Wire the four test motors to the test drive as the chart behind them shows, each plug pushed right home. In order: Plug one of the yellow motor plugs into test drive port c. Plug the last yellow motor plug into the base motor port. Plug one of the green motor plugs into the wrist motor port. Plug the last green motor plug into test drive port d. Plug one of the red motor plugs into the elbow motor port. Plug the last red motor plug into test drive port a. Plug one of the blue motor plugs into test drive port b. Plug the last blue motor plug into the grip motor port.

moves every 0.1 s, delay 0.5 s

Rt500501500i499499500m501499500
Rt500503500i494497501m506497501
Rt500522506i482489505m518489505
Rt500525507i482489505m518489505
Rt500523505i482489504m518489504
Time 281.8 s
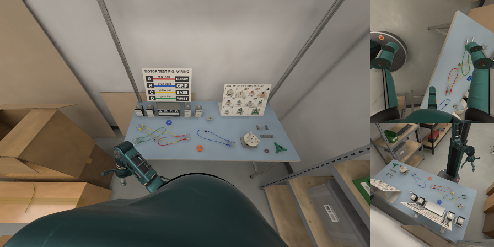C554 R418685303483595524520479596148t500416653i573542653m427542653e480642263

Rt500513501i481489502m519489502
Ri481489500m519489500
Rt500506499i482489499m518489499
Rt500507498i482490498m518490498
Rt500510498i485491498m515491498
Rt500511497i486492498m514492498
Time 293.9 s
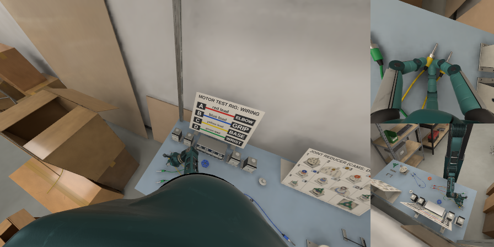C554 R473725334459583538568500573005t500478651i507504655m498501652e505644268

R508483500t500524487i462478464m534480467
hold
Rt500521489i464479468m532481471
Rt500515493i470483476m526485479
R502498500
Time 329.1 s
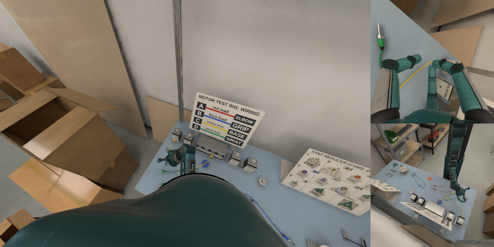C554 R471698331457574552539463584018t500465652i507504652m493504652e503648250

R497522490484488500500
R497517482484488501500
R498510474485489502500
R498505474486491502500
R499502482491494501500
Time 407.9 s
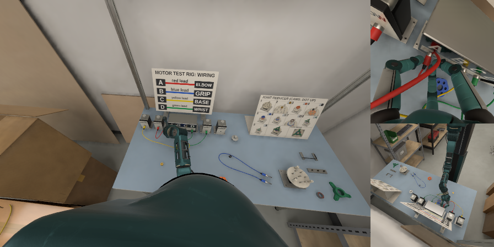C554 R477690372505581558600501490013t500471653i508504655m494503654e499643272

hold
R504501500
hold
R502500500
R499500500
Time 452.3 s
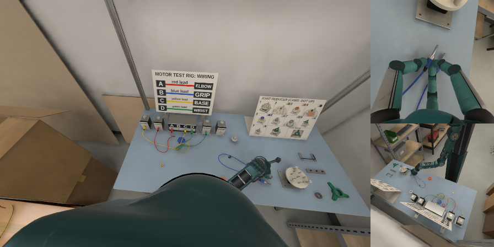C554 R617693297552583479462500408005t500479651i506504654m497502651e525644257

hold
R498498502500499500500
R492488510500497500500
R484477519500494500500
R475469527500490500500
R467468531500485500500
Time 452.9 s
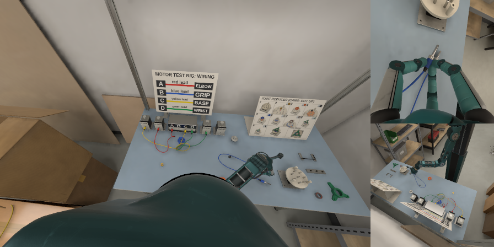C554 R614684299551583478462500408005t500479651i506504654m497502651e524644257

R460471532500482500500t500519491i469482474m527485478
R455477532500480501500t500522489i467481470m529483474
R451485530500479501500t500524487i464479466m532482470
R447491529500478501500
R445496527500477501500
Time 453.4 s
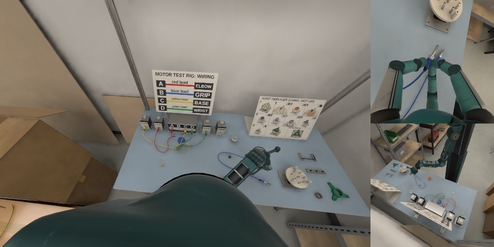C554 R608676306553583483470500405005t500479651i506504654m497502651e522644259

R445498526500475501500
R445499525500474501500
R445501524500474501500
R445503522500474501500
R444504521500474501500
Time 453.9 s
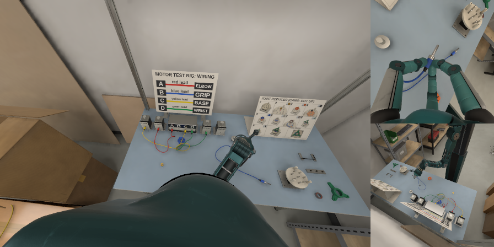C554 R584665322556583503505500400004t500479651i506503654m497502651e515646257

R442506520500474501500
R443507519500474501500
R443508518500474501500
R443509518500474501500
R443509518500475501500
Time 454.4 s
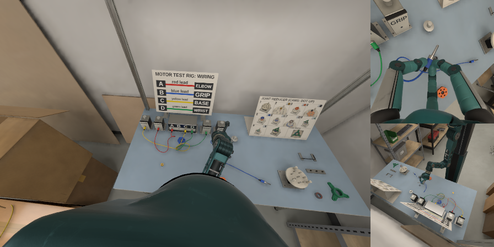C554 R555665335549583526548499412004t500479651i506503654m497502651e508647253

R443508518500476501500
R443510518499477501500
R445513519500478501500
R450522520500480501500
R458529520500483501500
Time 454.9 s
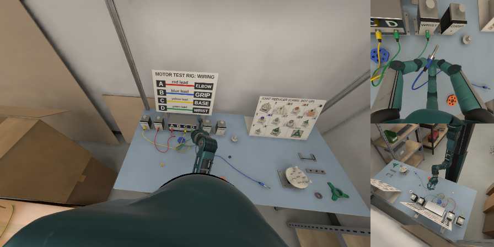C554 R525668345532583545582499443004t500479651i506503654m497502651e505648252

R471534517500486501500
R484535514500489501500
R493531511500493501500
R497523508
R499512505
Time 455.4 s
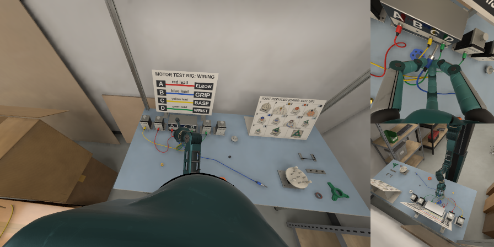C554 R496675355512584553598499479004t500479651i506503654m497502651e504647258

R500504502t500519491i469482474m527485478
Rt500516492i472484477m524486481
hold
hold
hold
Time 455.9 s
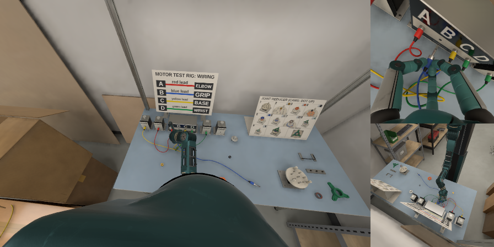C554 R487691361502584554600500496004t500479651i506503654m497502651e503646264

hold
hold
R501500502
R502500505
R502500506
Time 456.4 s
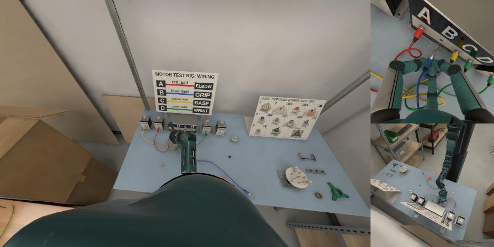C554 R487692362502584554600500496005t500479651i506504654m496502652e503645264

R501500506
R501500505500501500500
R501500505
R500500505
R500499505
R500499506
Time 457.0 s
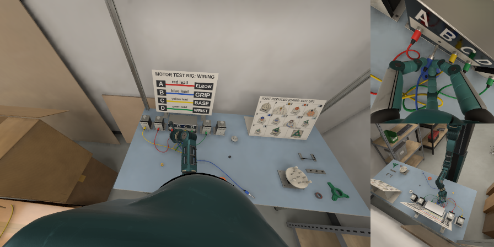C554 R487692364502584554600500496005t500479651i506504654m496502652e503645266

R501499507
R501499509
R501499511
R502500513t500518492i471483476m526485479
R502500516t500520490i468481472m529483475
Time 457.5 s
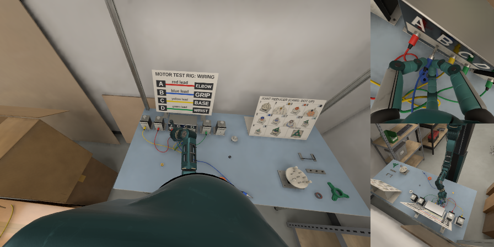C554 R487692366503584554600500495005t500479651i506504654m496502652e503644268

R502500516t500523488i465480468m531482472
R502499517t500524487i464479466m533481470
R502499517m533481469
R502500513
R501499510
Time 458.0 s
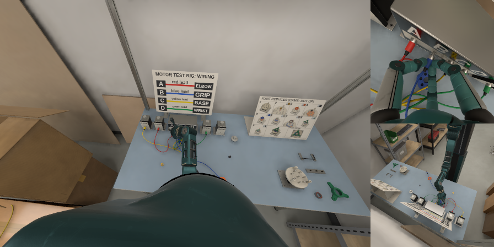C554 R488692371502585553600500495005t500479651i506504654m496502652e503643273

hold
hold
R501499509
R501499506
R501499503
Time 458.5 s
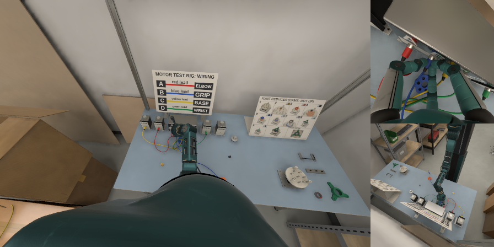C554 R488692374502585553600500495004t500480650i505503654m496502652e503641278

R501499500
R500500498
R500500498
Rt500518491i470482474m527484477
Rt500516493i472484478m525486481
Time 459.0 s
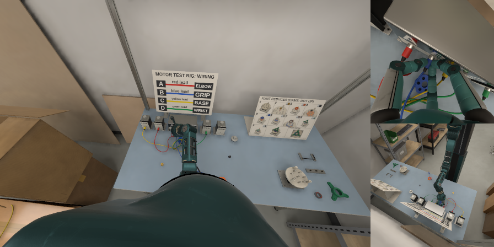C554 R488692374502584554600500495004t500480650i505503654m496502652e503641277

Rt500518491i470482474m527484477
Rt500501498i484491488m512493491
Rt500487499i500500498m498501499
Rt500489497
Rt500489497i499500498
Rt500494500i498499497
Rt500498503i497498497
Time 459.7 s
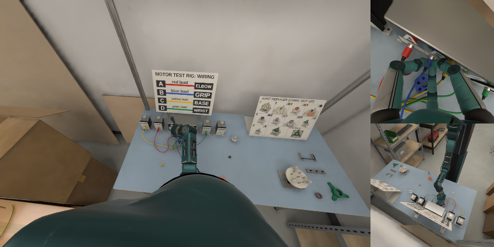C554 R488692373503584554600500495005t500479651i506503654m496502652e503642275

Rt500500504i498499498
Ri498499499
hold
Rt500500501
R500500500
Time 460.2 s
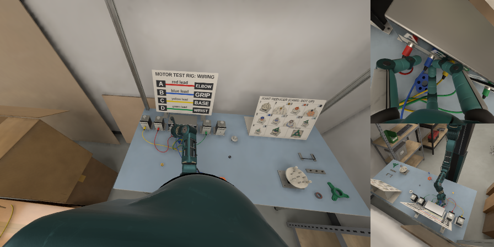C554 R488692373503584554600500495018t500465649i508504652m493504651e503642275

hold
hold
R503501498503502500500
R505502497506504500500
R504502497
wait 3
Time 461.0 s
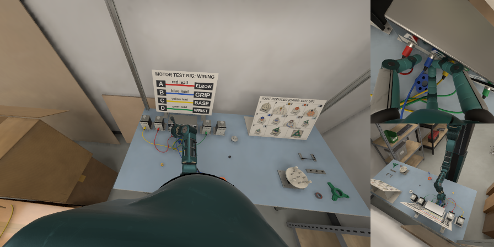C554 R488692373503584554600500495017t500465653i507504652m493504652e503642275

R500487491500503500500
R500473481500507500500
R500462472500512500500
R503457468500516500500
R516460465500520499500
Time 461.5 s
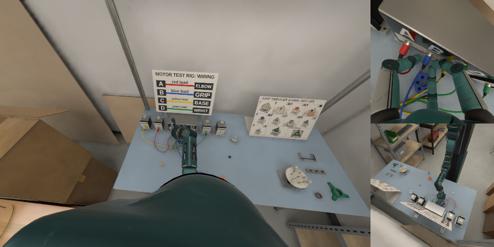C554 R489692372505581558600500491017t500465653i507504652m493504652e503643271

R531467464500522500500
R541475464500524500500
R547480464499526500500
R548484464499528500500
R547486463499529499500
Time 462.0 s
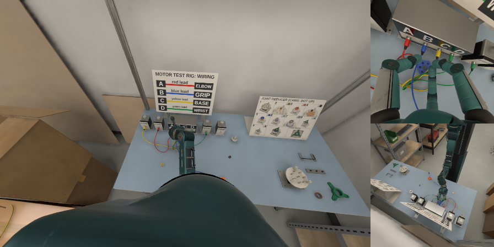C554 R491676360515581557596501473017t500465653i507504652m493504652e502646261

R545488461499530499500
R544489459500530499500
R542491457500530500500
R540492456499530500500
R538494456499531499500
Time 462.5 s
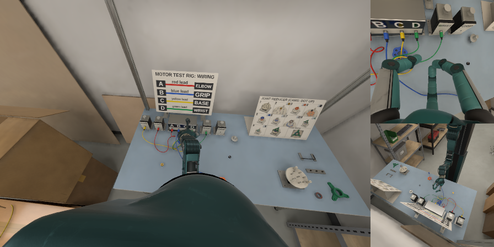C554 R514664341538582544575501434017t500466653i507504652m493504652e503648247

R536496455499531499500
R534498454499530500500
R532499452499530500500
R530500451499531499500
R528501450499530499500
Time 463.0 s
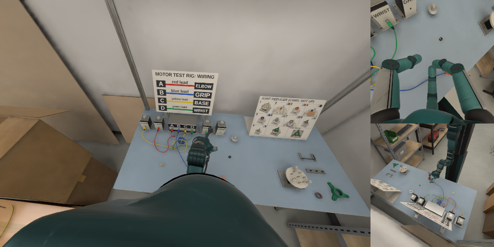C554 R536659319554582519532501405017t500466653i507504652m493504652e502648237

R527503448499530500500
R525505446499530500500
R523506444499530500500
R521508442499530500500
R518510441499529500500
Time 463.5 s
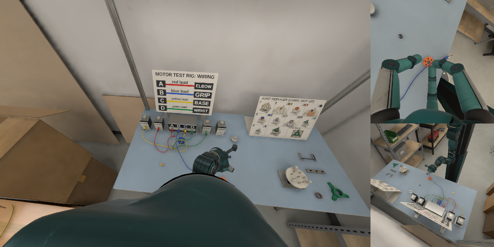C554 R552658294556582489478501402017t500466653i507504652m493504652e499647231

R516513441499528500500
R513516440499527500500
R511518440499526500500
R509519440499524499500
R508520442499522499500
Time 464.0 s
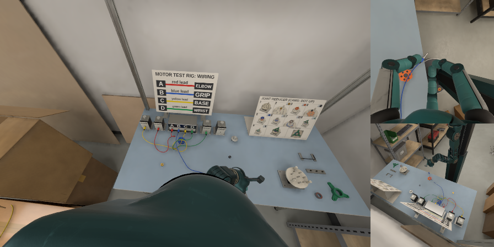C554 R564661264541583463432501427017t500466653i507504652m493504652e493646229

R506519447499519500500
R504517454499515500500
R503515463499511500500
R502512473499508500500
R501507485
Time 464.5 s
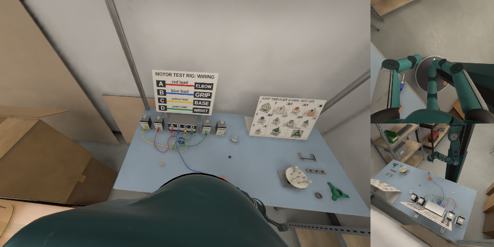C554 R569669233520583448406501465017t500466653i507504652m493504652e484646235

hold
R500500499
R500500500500500500500
hold
B500500506
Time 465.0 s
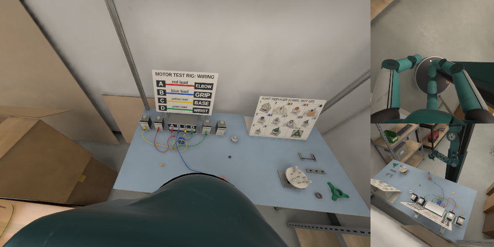C554 R571676214508583445401501487017t500466653i507504652m493504652e485646242

B500500516
B500500529
B500500540
B500500551
B500500560
R500500501 B500500568
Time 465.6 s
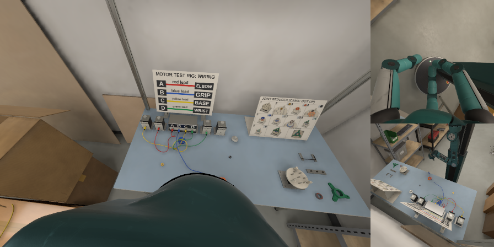C554 R571676213508583445401501487017t500466653i507504652m493504652e485646243

B500500573
B500500579
B500500582
B500500582
B500500581
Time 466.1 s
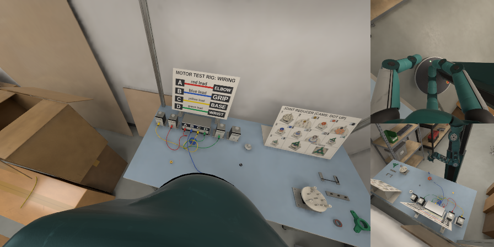C554 R571676213508583445401501487017t500466653i507504652m493504652e486646243

B500500579
B499500575
B499500568
B500500560
B500500551
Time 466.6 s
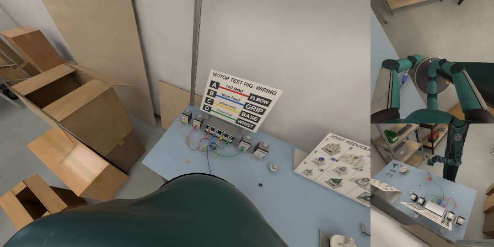C554 R571676214508583445401501487017t500466653i507504652m493504652e486646243

B500500541
B500500530
R500500499 B500500518
B501500505
R500500499 B507500489
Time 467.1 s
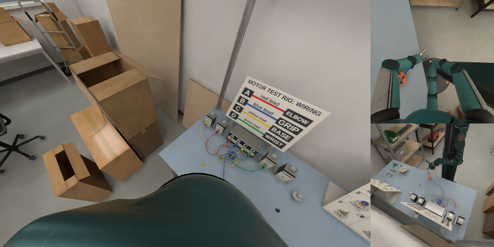C554 R571676214508583445401501487017t500466653i507504652m493504652e486646243

B516500471
R501500501 B527499453
B535498439
B539498431
R501500501 B540497429
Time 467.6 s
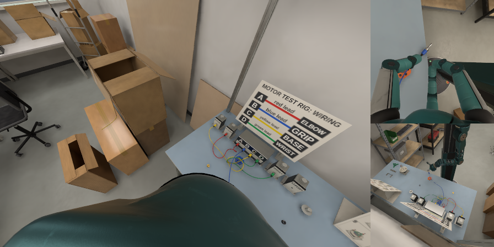C554 R571676214508583445401501487017t500466653i507504652m493504652e485646243

B539497432
B535498441
B527499456
B516499472
R499500499
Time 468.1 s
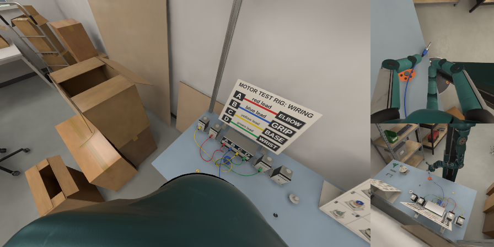C554 R571676213508583445401501487017t500466653i507504652m493504652e484646240

R499500498
R499500498
hold
hold
hold
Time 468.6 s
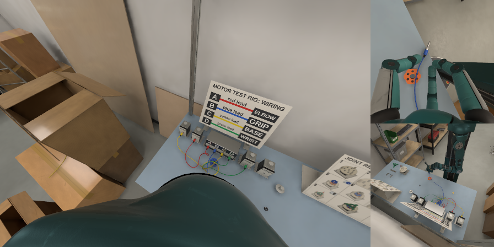C554 R571676212508583444401500487017t500466653i507504652m493504652e485646241

hold
hold
R499513498500497500500
R499526499500493500500
R499531499500493500500
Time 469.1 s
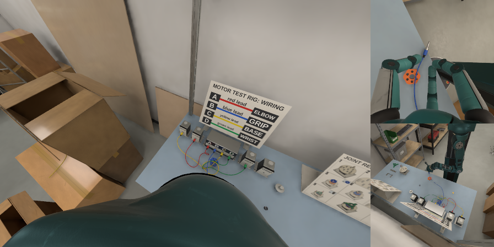C554 R571676213508583445401501487017t500466653i507504652m493504652e485646242

R499526499500495500500
R499516499
R500506500
hold
hold
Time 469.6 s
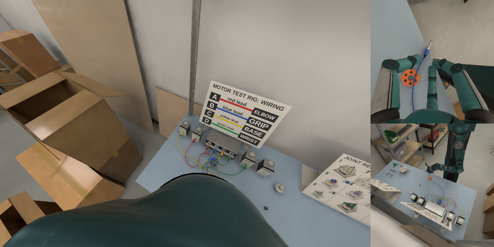C554 R571683213511583445402500481017t500466653i507504652m493504652e483646243

R502506492501500500500
R505513485503500501500
R506518482504500501500
R505518484504500501500
R503517489503500500500
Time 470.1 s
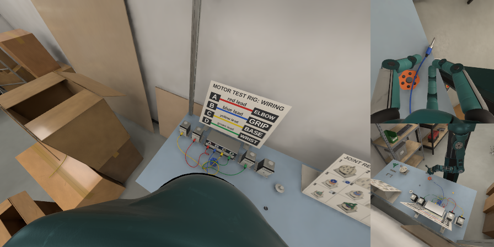C554 R571689213512583446402500478017t500466653i507504652m493504652e480645244

R502514493
R500512497
R500509498500500500500
R500506499
hold
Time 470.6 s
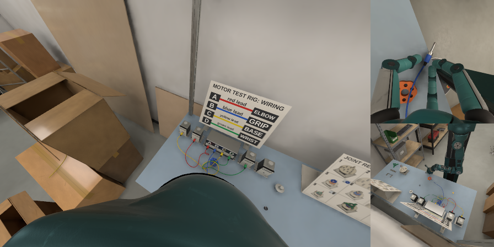C554 R573696206511586450402500478017t500466653i507504652m493504652e485646247

Rm502499500
Rm503499500
Rt500503500i499499501m500500501
R500500500t500505500i497498501m502499501
Rt500505500i496498500
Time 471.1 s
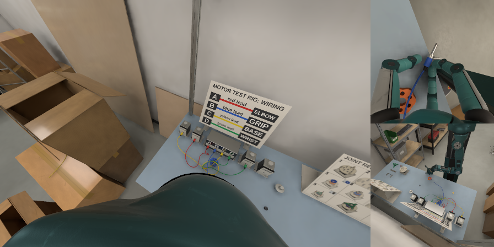C554 R573701204511586451402500478017t500466653i507504652m493504651e486646248

R500502499t500505500
R500505499t500505500
R500506499t500505500
Rt500505500
R500506500t500503500
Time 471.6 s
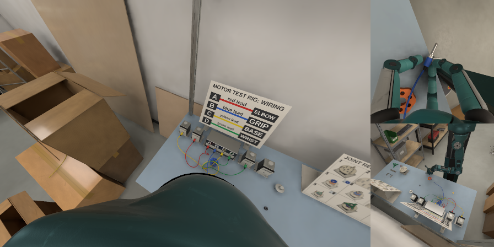C554 R573701204511586451402500478014t500469653i508505654m494503652e486646248

Rt500511496i483490489m512493492
Rt500520490i471483477m524486480
Rt500528484i463479465m532481469
Ri464479466
hold
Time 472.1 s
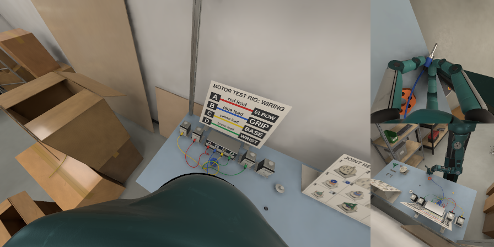C554 R574701204512586451402501478010t500475653i508505654m496502652e487646247

Rt500524487m531482471
Ri465480467
hold
hold
hold
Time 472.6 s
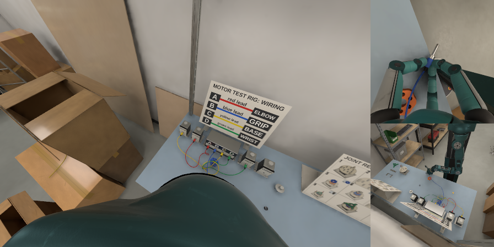C554 R574702204512586451402501478005t500479651i506504653m497502651e487646247

R499503500
R498494500
R498484500
R500476499t500522489i467481471m530483474
R500476500t500516492i473485478m524486481
R500485500
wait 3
